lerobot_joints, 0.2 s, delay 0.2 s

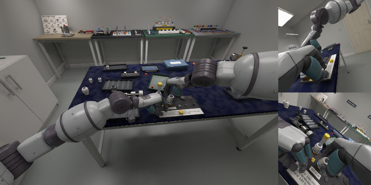R joints 137 60 -112 120 60 -51 53, 714 -200 65, 0 0 -100, 94 34 0, 34, tips 21 32 153, 34 86 155, 9 87 155. L joints 80 35 -60 115 69 -33 0, 639 -141 36, 5 -58 -81, -41 73 -55, 0, tips 22 -43 153, 24 -73 155, 9 -54 93. Torso joints 296. Base. Head -1 40. Camera 257 -2 495, 76 -2 -65, -2 -100 0
{"right_j1.pos": 137.3, "right_j2.pos": 60.0, "right_j3.pos": -112.0, "right_j4.pos": 120.1, "right_j5.pos": 59.8, "right_j6.pos": -50.7, "right_j7.pos": 53.0, "right_grip.pos": 29, "right_thumb_x.pos": 21.4, "right_thumb_y.pos": 31.9, "right_thumb_z.pos": 153.0, "right_index_x.pos": 33.6, "right_index_y.pos": 85.7, "right_index_z.pos": 154.5, "right_middle_x.pos": 9.1, "right_middle_y.pos": 87.1, "right_middle_z.pos": 154.6, "left_j1.pos": 79.6, "left_j2.pos": 35.1, "left_j3.pos": -59.9, "left_j4.pos": 114.8, "left_j5.pos": 68.6, "left_j6.pos": -33.4, "left_j7.pos": -0.2, "left_grip.pos": 0, "left_thumb_x.pos": 21.7, "left_thumb_y.pos": -43.3, "left_thumb_z.pos": 152.5, "left_index_x.pos": 23.9, "left_index_y.pos": -73.5, "left_index_z.pos": 154.8, "left_middle_x.pos": 8.9, "left_middle_y.pos": -54.4, "left_middle_z.pos": 92.8, "t1.pos": 296.4, "forward.pos": 0.0, "left.pos": 0.0, "turn_left.pos": 0.0, "pan.pos": -1.3, "tilt.pos": 40.3}

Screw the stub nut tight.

{"right_j1.pos": 137.3, "right_j2.pos": 59.9, "right_j3.pos": -112.0, "right_j4.pos": 119.8, "right_j5.pos": 60.1, "right_j6.pos": -50.9, "right_j7.pos": 53.0, "right_grip.pos": 12, "right_thumb_x.pos": 23.5, "right_thumb_y.pos": 54.6, "right_thumb_z.pos": 146.4, "right_index_x.pos": 32.6, "right_index_y.pos": 74.2, "right_index_z.pos": 151.4, "right_middle_x.pos": 8.1, "right_middle_y.pos": 74.6, "right_middle_z.pos": 150.4, "left_j1.pos": 79.3, "left_j2.pos": 35.1, "left_j3.pos": -60.3, "left_j4.pos": 114.2, "left_j5.pos": 68.8, "left_j6.pos": -33.1, "left_j7.pos": -0.8, "left_grip.pos": 17, "left_thumb_x.pos": 18.5, "left_thumb_y.pos": -24.3, "left_thumb_z.pos": 155.5, "left_index_x.pos": 23.5, "left_index_y.pos": -73.6, "left_index_z.pos": 154.8, "left_middle_x.pos": 8.9, "left_middle_y.pos": -54.4, "left_middle_z.pos": 93.0, "t1.pos": 296.1, "forward.pos": 0.1, "left.pos": 0.1, "turn_left.pos": 0.0, "pan.pos": -1.5, "tilt.pos": 40.4}
